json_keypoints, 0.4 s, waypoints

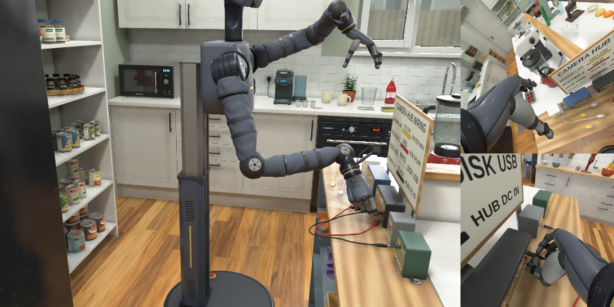R 583 -344 37, 50 -1 -87, -2 -100 0, 1, tips 18 36 106, 18 59 109, 7 45 63, -10 43 56, -22 42 51. L 537 9 477, 0 0 -100, -100 0 0, 96, tips 15 12 123, 21 -106 124, 4 -106 125, -13 -107 122, -28 -104 102. Base. Camera 310 -1582 607, -16 94 -30, 99 17 1
{"right": {"points": [522.9, -342.6, 141.4, 582.9, -333.1, 37.4, 582.6, -354.3, 37.4], "thumb": [18.0, 36.1, 106.3], "index": [18.3, 59.1, 109.5], "middle": [6.7, 45.5, 62.9], "ring": [-10.2, 43.2, 55.6], "little": [-21.9, 41.8, 50.6]}, "left": {"points": [536.7, 8.9, 597.4, 478.7, 8.9, 477.5, 594.7, 8.9, 477.4], "thumb": [15.1, 12.0, 123.1], "index": [21.1, -105.7, 124.2], "middle": [4.0, -106.2, 125.3], "ring": [-12.5, -106.9, 121.6], "little": [-28.1, -104.4, 102.2]}, "base": [0.0, 0.0, 0.000]}

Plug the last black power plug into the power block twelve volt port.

{"right": {"points": [509.8, -342.5, 175.0, 569.9, -330.7, 71.0, 569.5, -356.6, 71.1], "thumb": [17.2, 33.1, 106.4], "index": [17.8, 61.9, 108.9], "middle": [6.7, 43.3, 69.6], "ring": [-10.2, 40.5, 60.3], "little": [-21.9, 40.2, 54.2]}, "left": {"points": [537.2, 8.8, 597.3, 479.0, 8.9, 477.4, 595.0, 8.9, 477.3]}}
